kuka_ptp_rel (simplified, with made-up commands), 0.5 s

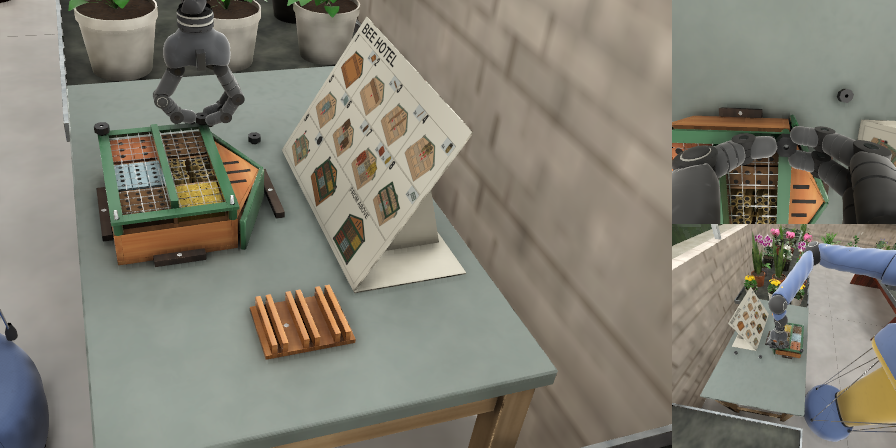R joints 77 50 -100 113 -74 -16 162, 638 -272 92, 1 0 -100, 99 -17 1, 13, tips 0 -19 158, 15 16 160, -15 16 160. Torso joints 907. Base. Camera 282 -1409 754, 40 69 -60, 89 -45 7

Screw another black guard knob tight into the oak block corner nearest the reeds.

PTP_REL {A1 2.03, A2 -0.36, A3 -2.85, A4 -0.01, A5 1.40, A6 0.68, A7 -43.11}
GRIP(28.2)
SET_thumb({thumb_x 0.0, thumb_y -6.8, thumb_z 0.8})
SET_index({index_x 0.0, index_y 9.8, index_z 0.2})
SET_middle({middle_x 0.0, middle_y 10.2, middle_z 0.7})
